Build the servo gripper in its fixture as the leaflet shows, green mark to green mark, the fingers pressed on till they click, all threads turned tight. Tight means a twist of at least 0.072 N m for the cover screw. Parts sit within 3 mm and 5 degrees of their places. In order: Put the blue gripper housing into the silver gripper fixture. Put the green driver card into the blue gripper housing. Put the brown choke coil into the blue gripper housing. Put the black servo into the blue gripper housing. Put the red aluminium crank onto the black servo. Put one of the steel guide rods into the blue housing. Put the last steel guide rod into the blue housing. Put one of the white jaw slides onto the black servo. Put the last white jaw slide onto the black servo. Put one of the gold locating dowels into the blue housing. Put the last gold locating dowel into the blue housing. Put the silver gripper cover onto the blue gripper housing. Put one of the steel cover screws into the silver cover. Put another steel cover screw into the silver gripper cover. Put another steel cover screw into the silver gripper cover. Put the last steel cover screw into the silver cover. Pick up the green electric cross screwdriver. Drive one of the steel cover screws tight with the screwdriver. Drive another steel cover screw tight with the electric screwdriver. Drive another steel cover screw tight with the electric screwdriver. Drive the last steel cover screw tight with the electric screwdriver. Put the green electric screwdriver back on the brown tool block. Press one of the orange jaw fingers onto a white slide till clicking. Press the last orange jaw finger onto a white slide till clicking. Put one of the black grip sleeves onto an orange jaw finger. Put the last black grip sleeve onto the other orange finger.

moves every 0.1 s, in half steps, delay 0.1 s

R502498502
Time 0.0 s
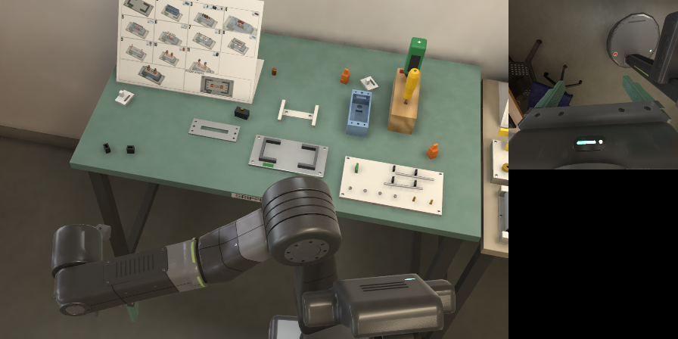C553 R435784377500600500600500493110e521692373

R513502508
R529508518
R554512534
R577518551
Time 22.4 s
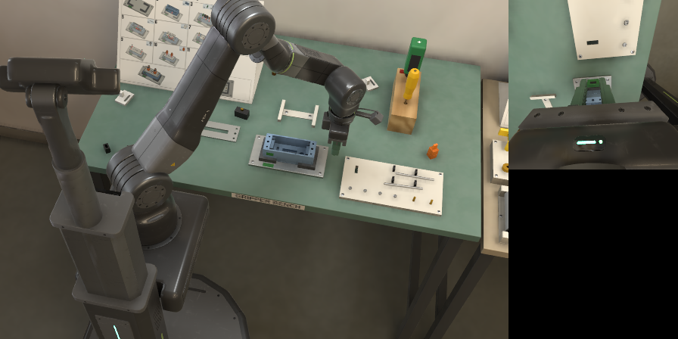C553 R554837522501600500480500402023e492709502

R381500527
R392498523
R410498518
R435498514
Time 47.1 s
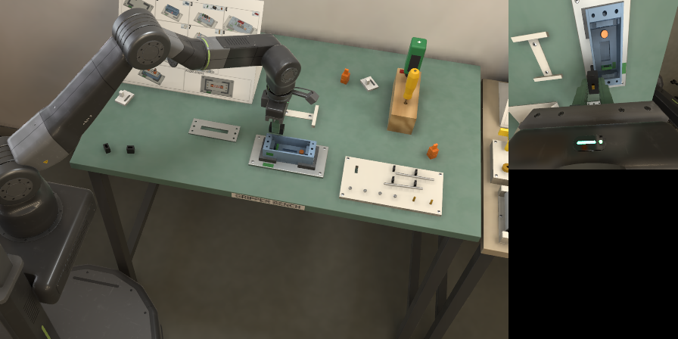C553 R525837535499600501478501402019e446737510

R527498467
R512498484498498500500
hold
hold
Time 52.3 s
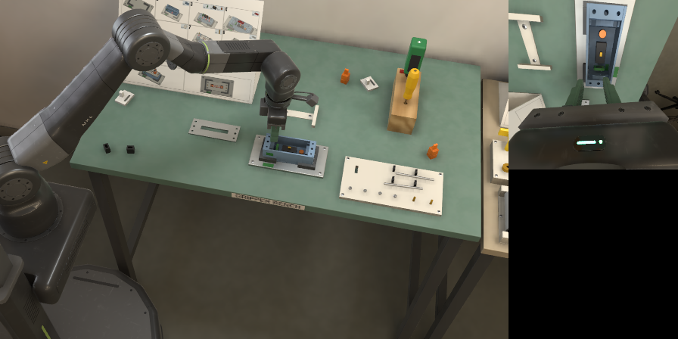C553 R514837536495600500504501400036e439730512

R382470551498456511500
R380470549498456511500
R380472547496456511500
R379474543496456511500
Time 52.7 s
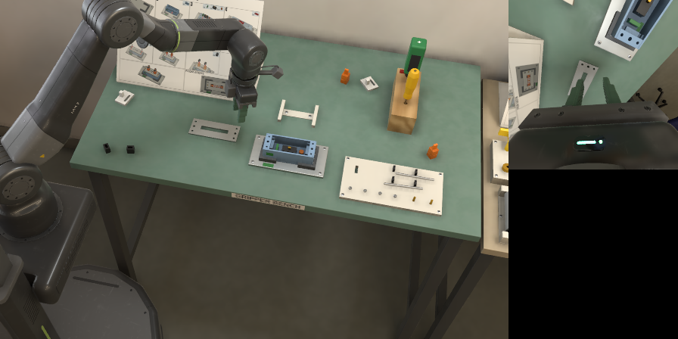C553 R489831548488599495536500407036e424720517

R379474541494456511500
R379476539494456511500
R379480539493456509500
R378482537493456507500
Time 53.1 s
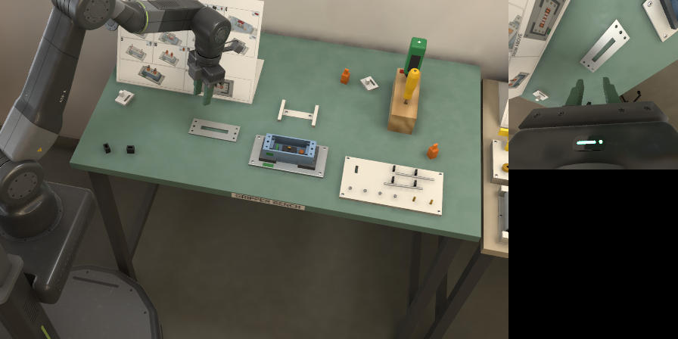C553 R463826557484598486565500424036e410713522

R378482533491456507500
R377482531491456507500
R380484533491456507500
R380486535491456506500
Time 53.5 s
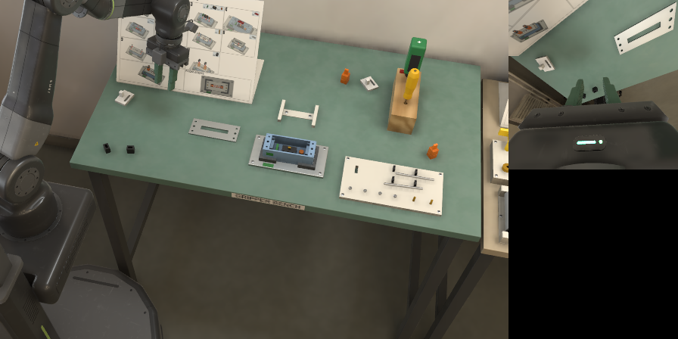C553 R437823565486596475586499449036e395709525

R383490541491454506500
R386494548490454504500
R394504559488452504500
R399512568488452502500
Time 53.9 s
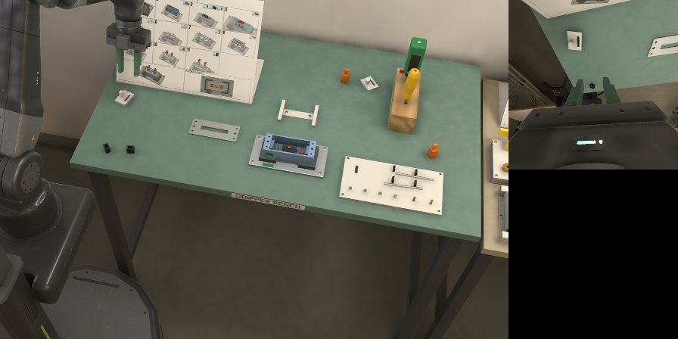C553 R413821575494593464598499481036e381711533

R411522579488452502500
R420528585490454500500
R431536592490454500500
R440540596489454498500
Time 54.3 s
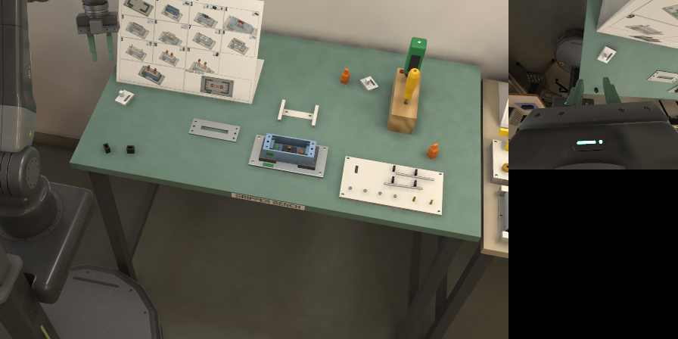C553 R394826593508589456599499517036e368723548

R451544601491454497500
R464544603491454495500
R488542603491450493500
R514542601491446493500
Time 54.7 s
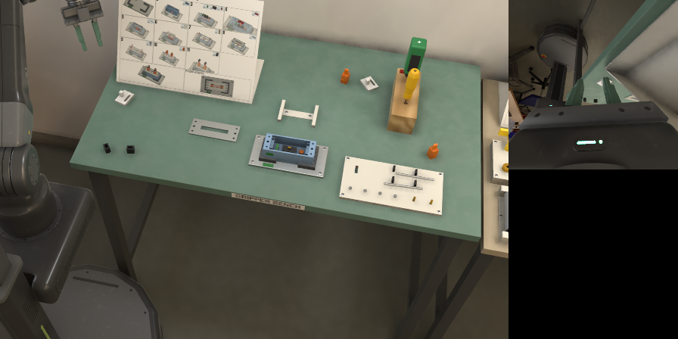C553 R385836615527585455586500550036e358744563

R543536590491446493500
R565528579493448491500
R583520564494454491500
R591514552497460492500
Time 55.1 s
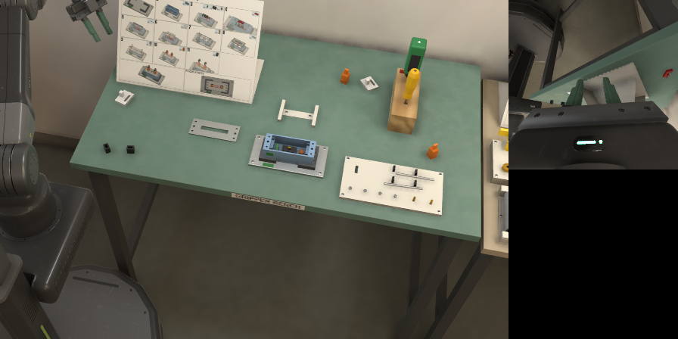C553 R394843634547580463561500579036e359763571

R596510544499464492500
R597508537499466492500
R596508533499468492500
R595506536499468492500
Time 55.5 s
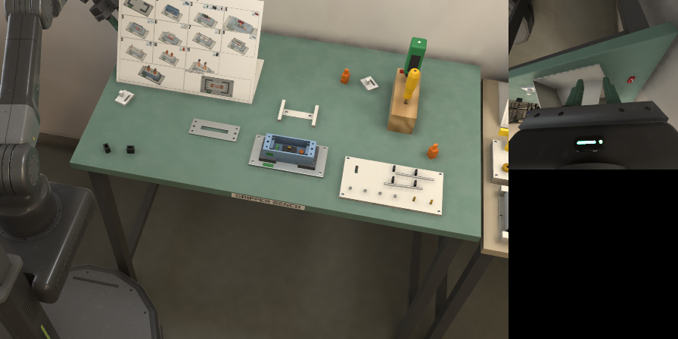C553 R413846644559576475538500592036e367769574

R595506536499468492500
R592506534499468492500
R590506532501468494500
R584506531501470494500
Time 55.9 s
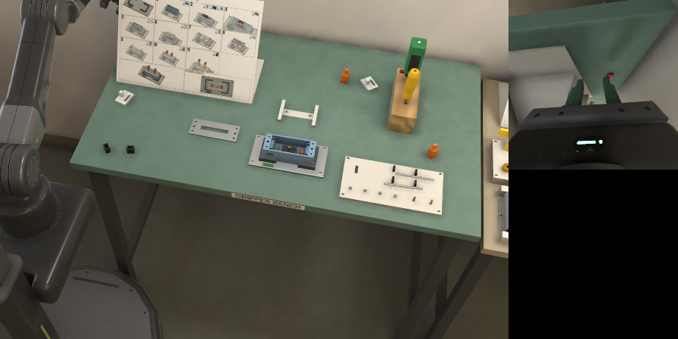C553 R432848652568573488516501599036e375774574

R567502524501478494500
R545500515501486496500
R523498504502492498500
R510498498
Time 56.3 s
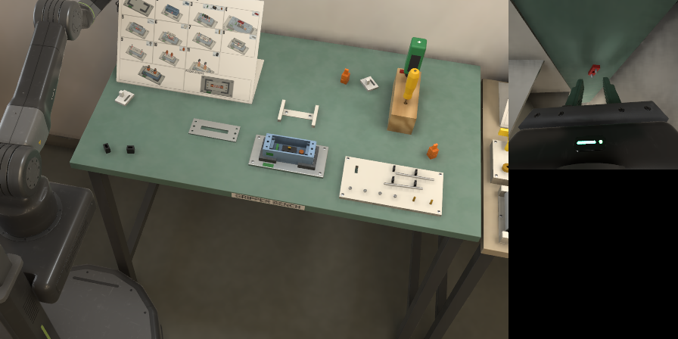C553 R444849657571571498502501600036e380776574

hold
hold
hold
R500498498
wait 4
R502498498
hold
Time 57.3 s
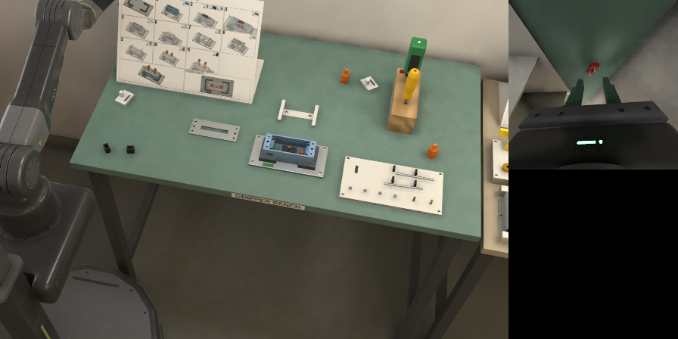C553 R445849656571570499501500600036e380776574

hold
hold
R503514495
R505526495502500502500
R506530497
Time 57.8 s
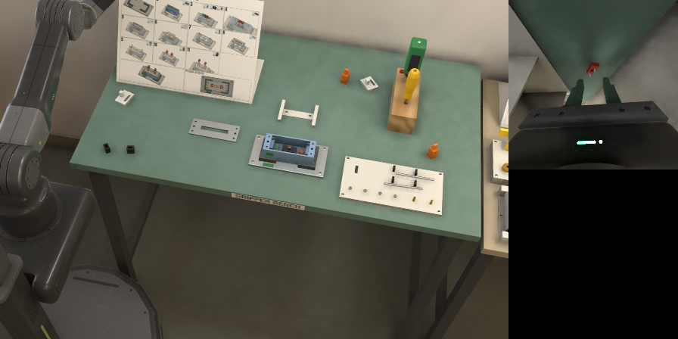C553 R445851656571570499501500600036e381777574

R502520498
R500512498
hold
hold
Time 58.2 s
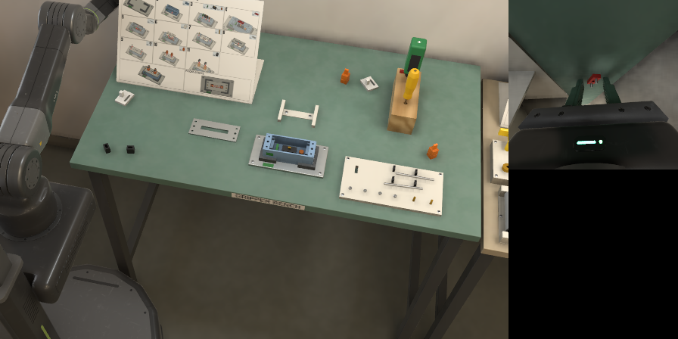C553 R446855656571571500501499600036e381779575

R500500498500500500464
hold
hold
hold
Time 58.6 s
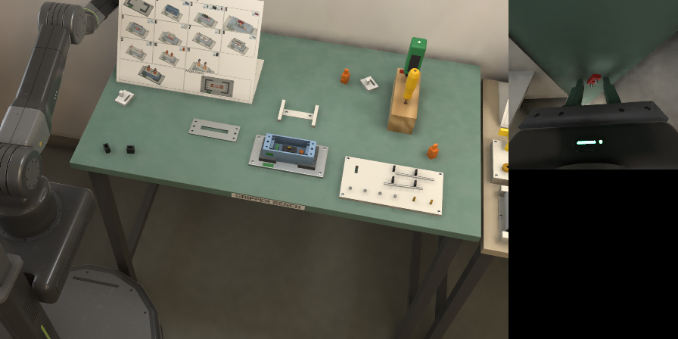C553 R446855656571571500501500600027e381780575

hold
hold
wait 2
R497486496500502500500
R491472491500506500500
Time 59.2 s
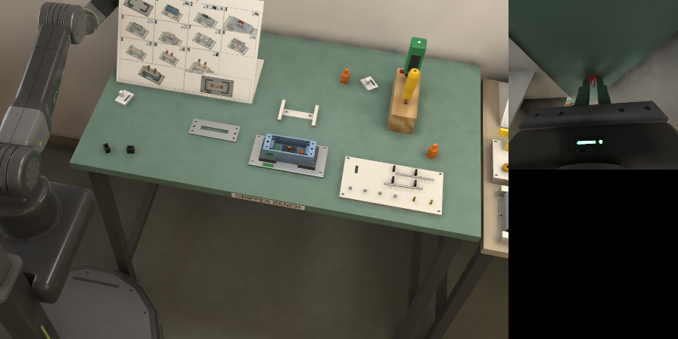C553 R446855656571571500501500600013e381779575

R462464476500518500500
R431466460500532500500
R404464446500546500500
R391464438500554500500
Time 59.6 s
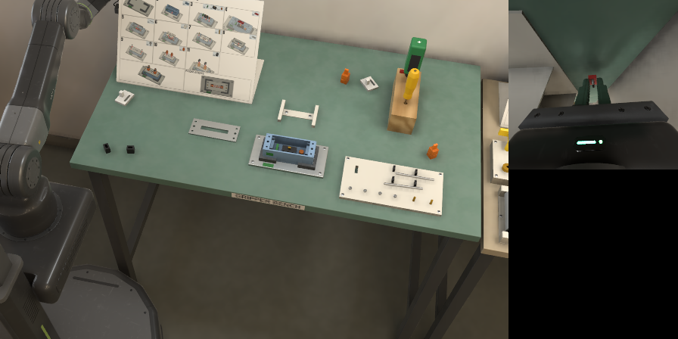C553 R435848651570571488518499598013e374774574

R384460433500556500500
R382460432498558500500
R387460425498560500500
R392460418498562500500
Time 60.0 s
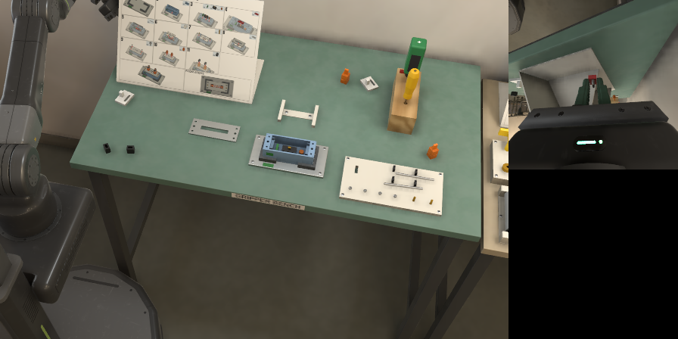C553 R411840637559571462555499583013e363768573

R404458404498564502500
R418456393500568502500
R437456382500568500500
R456458375498566500500
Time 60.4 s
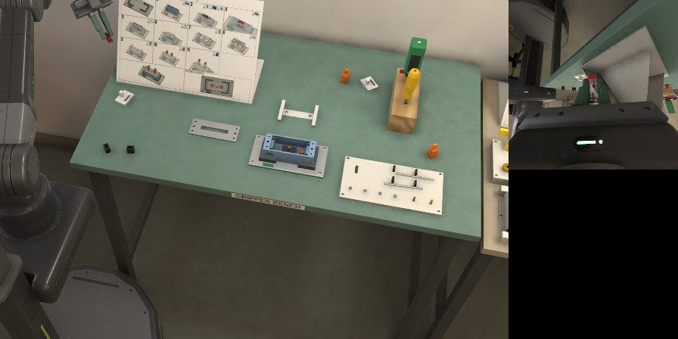C553 R392832617535571439587498549013e360751567

R478462370498564502500
R494466369500562502500
R512472373500564502500
R527478378500566500500
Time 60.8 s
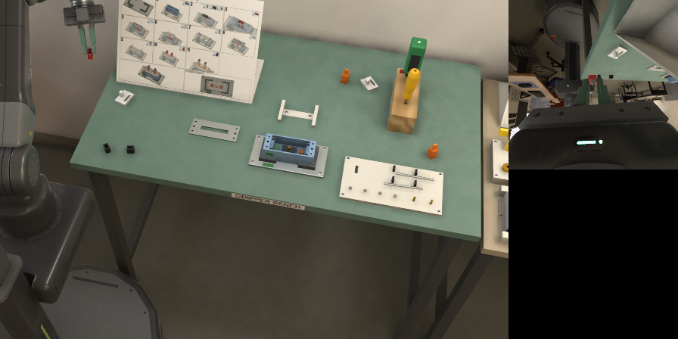C553 R387825590505571430600499505013e369730554

R550488391498568500500
R568496404500570500500
R587510424500568502500
R598518442500566500500
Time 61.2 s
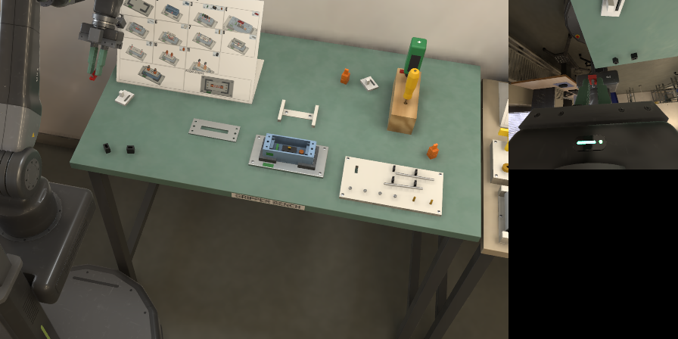C553 R399823568470571437590499456013e387720542

R607528461500562500500
R611532472500558500500
R614534480500554500500
R615534482500554498500
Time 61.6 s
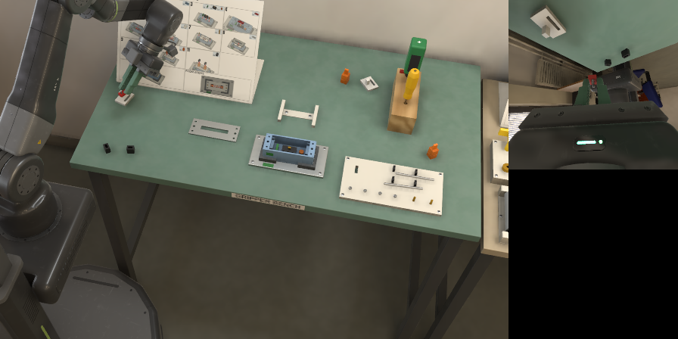C553 R422830560444570456561500421013e410725537

R615534484500554498500
R615534484502554500500
R617534484502554500500
R617534486500556498500
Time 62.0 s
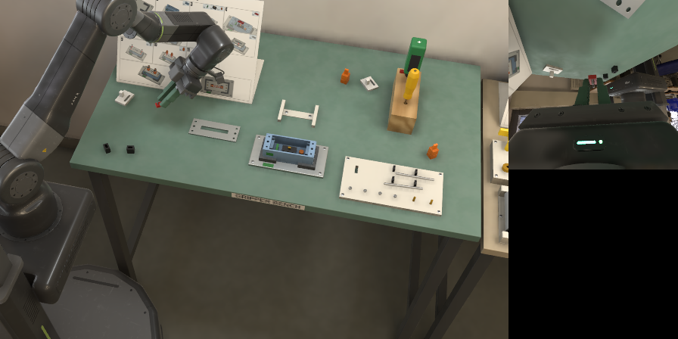C553 R447837557431570482525500403013e431735529

R618534490500556498500
R619532495502556500500
R622530505502558500500
R624528517500560498500
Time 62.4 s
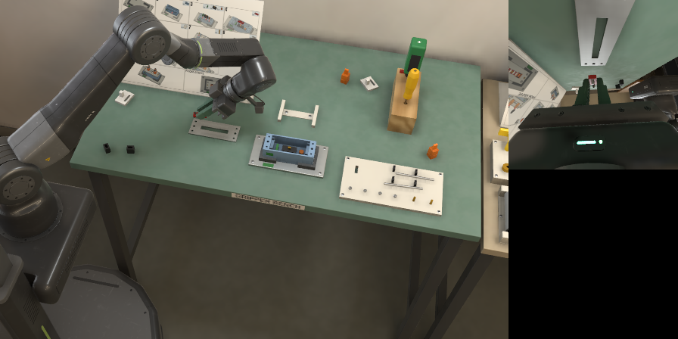C553 R474845555430570511484500401013e448748520

R624524529500558498500
R620520540502556498500
R604516544502552498500
R586510543502544498500
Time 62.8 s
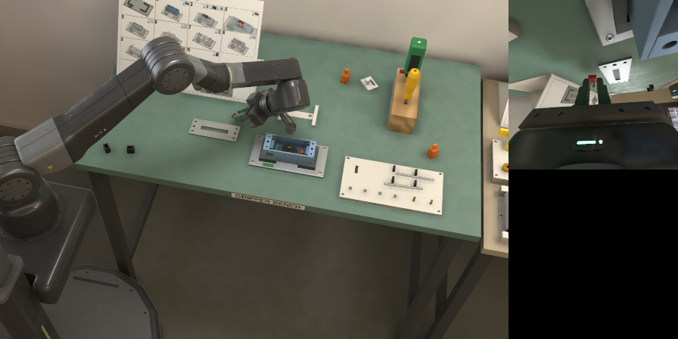C553 R501850561441571539445499417013e458763514

R560504537502530498500
R537500527502520500500
R514500514
R503498504
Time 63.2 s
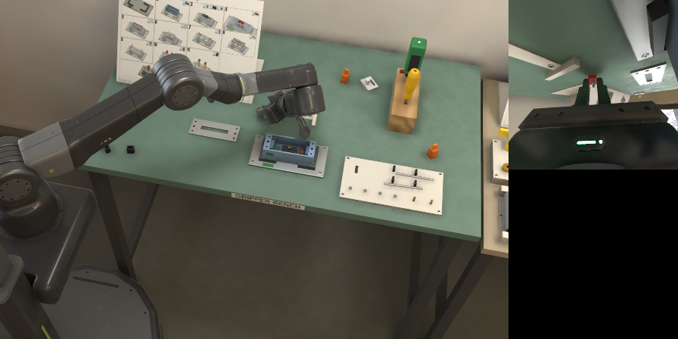C553 R513852568450570550429500430013e461769513

hold
hold
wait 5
R496498501
hold
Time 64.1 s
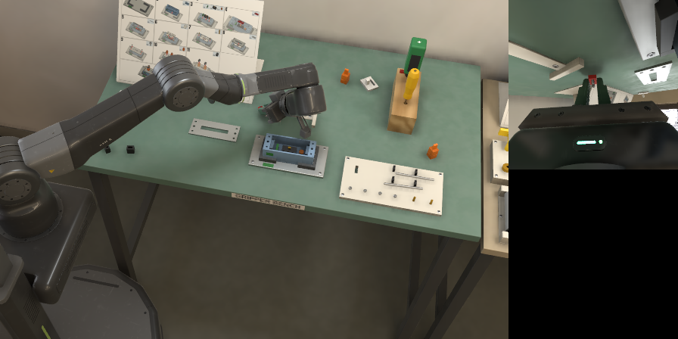C553 R513852568450570551429500430013e460770514

hold
hold
R496506499
R495516497
